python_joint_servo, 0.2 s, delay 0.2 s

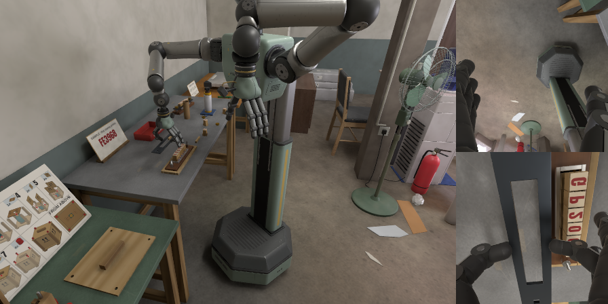R joints 89 53 -113 119 -70 -12 24, 417 -262 109, 0 -1 -100, -63 78 -1, 40, tips 0 -32 129, 23 78 145, 0 26 131, -23 79 145. L joints 162 55 -144 120 -84 35 -132, 418 361 431, 1 0 -100, 0 -100 0, 126, tips 0 76 145, 23 -74 147, 0 -74 147, -23 -74 147. Torso joints 864. Base. Camera 900 924 757, -52 -69 -50, -80 60 0
right.servo_j([1.556, 0.925, -1.973, 2.068, -1.214, -0.209, 0.427])
right.gripper.move(0.040)
right.move_thumb(0.000, -0.032, 0.129)
right.move_index(0.023, 0.078, 0.145)
right.move_middle(0.000, 0.026, 0.131)
right.move_ring(-0.023, 0.079, 0.145)
left.servo_j([2.823, 0.963, -2.506, 2.087, -1.462, 0.607, -2.301])
left.gripper.move(0.126)
left.move_thumb(0.000, 0.076, 0.145)
left.move_index(0.023, -0.074, 0.147)
left.move_middle(0.000, -0.074, 0.147)
left.move_ring(-0.023, -0.074, 0.147)
torso.move(0.864)
base.move(0.000, 0.000, 0.000)

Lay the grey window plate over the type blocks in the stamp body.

right.servo_j([1.494, 0.821, -2.003, 2.164, -1.191, -0.310, 0.612])
right.gripper.move(0.026)
right.move_thumb(0.000, -0.024, 0.126)
right.move_middle(0.000, 0.015, 0.126)
right.move_ring(-0.023, 0.078, 0.145)
left.servo_j([2.826, 0.960, -2.504, 2.085, -1.465, 0.611, -2.302])
torso.move(0.863)
